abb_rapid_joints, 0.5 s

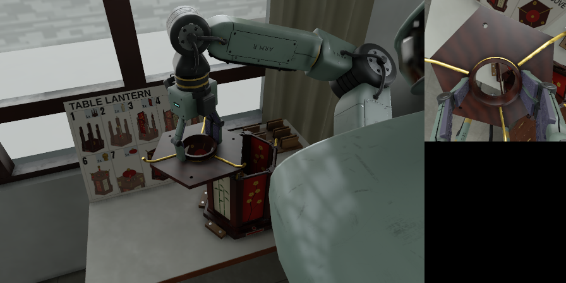R joints 37 115 -60 112 -54 105 59, 548 173 260, 0 1 -100, 46 -89 0, 83. Torso joints 603. Base. Camera 62 263 653, 76 -19 -62, -28 -96 -4
MoveAbsJ [37.0,115.1,-59.7,111.7,-54.4,105.2,59.5], vmax, fine, tool0;
g_MoveTo 82.7;
Set_torso [602.6];
Set_base [0.0,0.0,0.0];

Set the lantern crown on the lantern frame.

MoveAbsJ [52.5,109.9,-54.7,117.1,-54.2,109.5,56.2], vmax, fine, tool0;
g_MoveTo 73.1;
